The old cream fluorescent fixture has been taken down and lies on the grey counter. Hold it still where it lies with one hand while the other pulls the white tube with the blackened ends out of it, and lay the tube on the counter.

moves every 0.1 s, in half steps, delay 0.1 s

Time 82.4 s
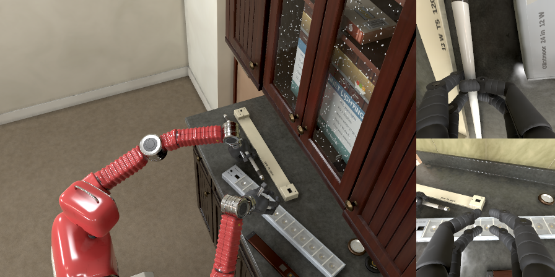C549 R549853474563560549562498422012t518486646i518514647m482514647r482486647e489873389 L529889553528594519411533469000t518473610i518468646m482474651r482492634e432849538

Lt500500501
L500498500500500500500
hold
Lt500500501
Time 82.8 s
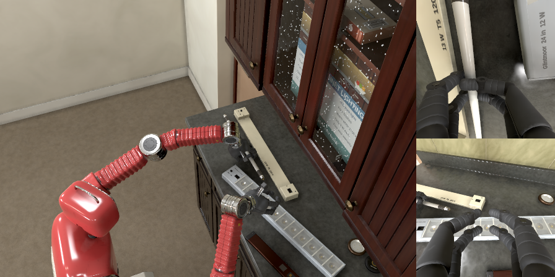C549 R549854474563560549562498422012t518486646i518514647m482514647r482486647e489873389 L529889553529594519411533469000t518473611i518468646m482475651r482492634e432849538

L497498499t500501501
Lt500501497
Lt500502494i500489501m500482500r500509509
Lt500502491m500475499r500512509
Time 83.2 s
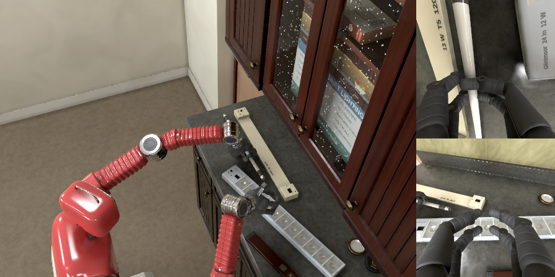C549 R549854474563560549562498422012t518486646i518514647m482514647r482486647e489873389 L529889553529594519411533469000t518473610i518468646m482475651r482492634e432849538

Lt500500501i500490500m500474499r500514510
Lt500499505m500483498r500507504
Lt500498507m500499498r500500499
Lm500507499r500497497
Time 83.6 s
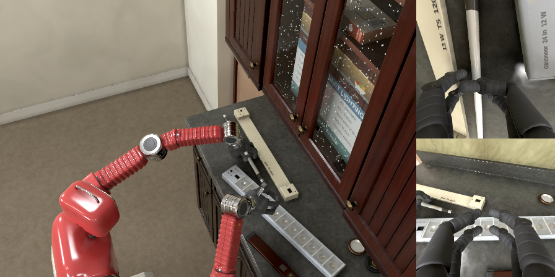C549 R549854474563560549562498422012t518486646i518514647m482514647r482486647e489873389 L529889553528594518411533469000t518474610i518458647m482449650r482502643e432849538

Lm500508499r500494495
Lm500505499r500496497
Lt500500498m500502498r500499500
Lr500502501
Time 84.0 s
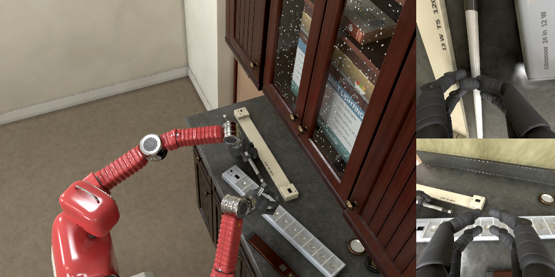C549 R549854474563560549562498422012t518486646i518514647m482514647r482486647e489873389 L529890553528594518411533469000t518473611i518457646m482458648r482497639e432849538

hold
Lr500501501
hold
Lt500500501m500500499
hold
L497496499t500500502
hold
L497494499
hold
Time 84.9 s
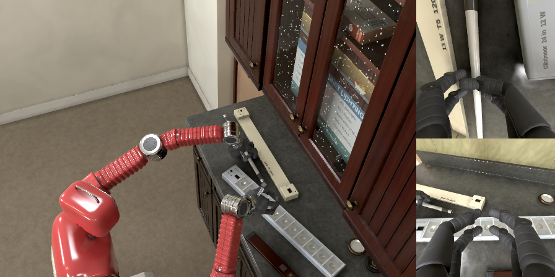C549 R549854474563560549562498422012t518486646i518514647m482514647r482486647e489873389 L529889553528594518411533469000t518473612i518457646m482458646r482499640e432849538

Lt500500498
Rt500498500i500502500m500501500r500499500 Lt500500497
Rt500495500i500505500m500505500r500495500 L497482499
Rt500492500i500508500m500508500r500492500 L497464499
Rt500490500i500511500m500511500r500489500 L493446497502500496500
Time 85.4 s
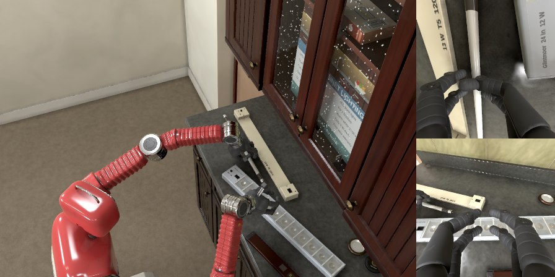C549 R549854474563560549562498422017t518483647i518516647m482516647r482484647e489873389 L529887554528594518411533469000t518473609i518457646m482458646r482499640e432848536

Rt500489500i500512500m500512500r500488500 L489442495504500492500
Rt500488500i500512500m500512500r500488500 L476444492504500488500t500500501
Rt500492500 L461452488503500486500
L443462483503500486500t500500502
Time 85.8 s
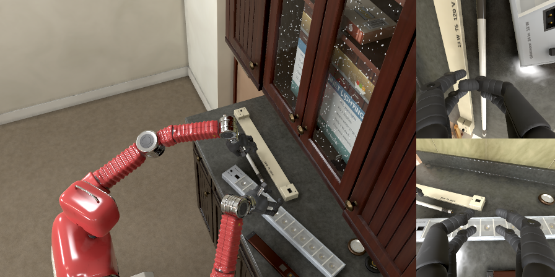C549 R549854474563560549562498422044t518470647i518530647m482530647r482471647e489873389 L526877552534592521413539470000t518473609i518457646m482458646r482499640e424841543

L432468478504500488500
L423474474504500488500t500500502
L416476471503500491500
L419482472502502492500e428478543
